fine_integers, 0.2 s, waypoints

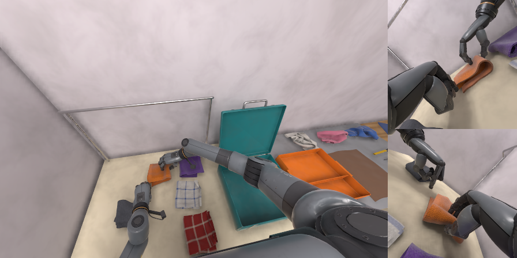R 535 81 42, 1 38 -93, 3 93 38, 28, tips 17 24 124, 25 69 125, 6 69 125, -14 68 121. L 429 178 45, 48 6 -87, -87 -10 -48, 0, tips 23 -44 81, 24 -48 124, 6 -44 75, -13 -40 67. Base. Head -10 45. Camera 131 -14 757, 70 -12 -71, -17 -98 0
53530,8053,4163,478,30773,6048,2834,1671,2387,12398,2549,6862,12470,560,6879,12498,-1446,6799,12115,42893,17775,4457,-20349,18114,-4668,0,2343,-4391,8072,2356,-4812,12417,560,-4405,7513,-1309,-4017,6716,0,0,0,-1736,7864

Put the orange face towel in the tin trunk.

53573,7530,4409,463,30945,4800,3139,1671,2387,12298,2549,6962,12470,560,6979,12498,-1446,6999,12115,42871,17770,4464,-20351,18113,-4670,0,2340,-4410,8082,2347,-4799,12469,560,-4403,7502,-1264,-4065,6720,-10,0,2,-1733,7864
